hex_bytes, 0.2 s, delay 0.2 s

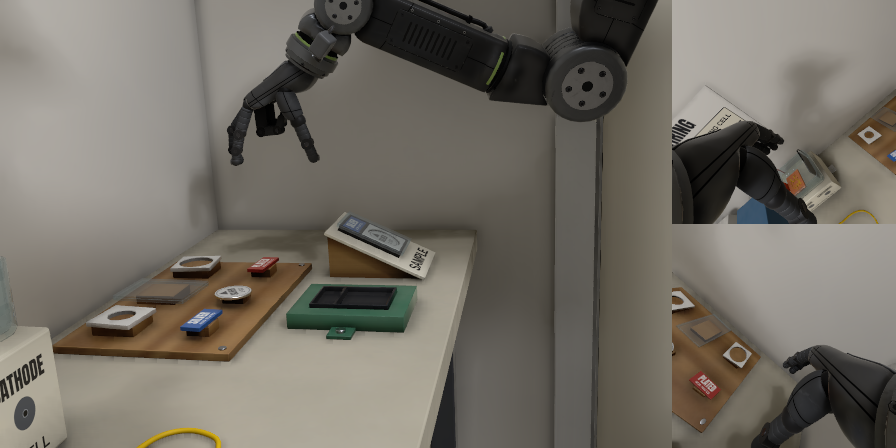R -85 138 925, 0 100 0, -97 0 25, 81, tips 13 -11 103, 20 88 104, 5 90 105, -9 33 57, -18 33 51. L -168 -67 495, 0 100 0, 97 0 -25, 81, tips 13 10 103, 18 -89 104, 3 -90 105, -11 -90 102, -24 -88 86. Camera 1123, -2 24 97, 100 6 0

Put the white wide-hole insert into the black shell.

91A92687F7F38027A24AD8018308018008008007FF7D7800800800800800800800800800800800800800000800800800800800800800800800800800800800800800
